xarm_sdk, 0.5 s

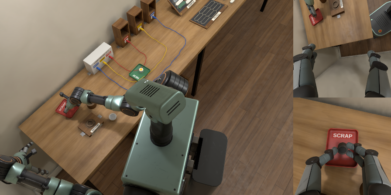R 712 -280 43, 56 -4 -83, -7 -100 0, 19, tips 0 -19 146, 12 18 147, -12 17 147. L 615 99 252, 3 -43 -90, -77 57 -30, 126, tips 0 75 145, 12 -74 147, -12 -74 147. Base. Camera -25 295 1368, 19 -49 -85, -96 -28 -5
right.set_servo_cartesian([712.4, -280.5, 42.9, -180.0, -34.4, -3.8])
right.set_gripper_position(131)
right.move_thumb(0.0, -19.0, 145.6)
right.move_index(11.5, 17.9, 146.5)
right.move_middle(-11.5, 17.3, 146.7)
left.set_servo_cartesian([615.2, 98.7, 252.5, -161.6, -18.3, -132.7])
left.set_gripper_position(850)
left.move_thumb(0.0, 75.2, 145.4)
left.move_index(11.5, -74.1, 146.5)
left.move_middle(-11.5, -74.1, 146.5)
base.move(0.0, 0.0, 0.0)

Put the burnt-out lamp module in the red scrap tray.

right.set_servo_cartesian([712.2, -280.1, 33.1, -179.9, -34.6, -3.7])
right.move_thumb(0.0, -20.2, 145.6)
right.move_index(11.5, 18.4, 146.5)
right.move_middle(-11.5, 17.8, 146.7)
left.set_servo_cartesian([615.1, 98.9, 252.4, -161.6, -18.3, -132.7])
